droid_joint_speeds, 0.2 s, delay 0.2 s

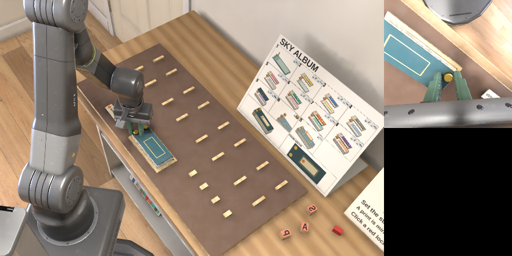R joints 9 36 116 1 28 -8, 384 -116 63, 0 1 -100, 2 100 1, 22. Torso joints 473. Base. Camera -429 -420 1208, 59 9 -80, 15 -99 0

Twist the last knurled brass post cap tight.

[0.01, 0.01, -0.03, 0.03, 0.04, -2.10, 0.80, 0.000, 0.000, 0.000, 0.00]
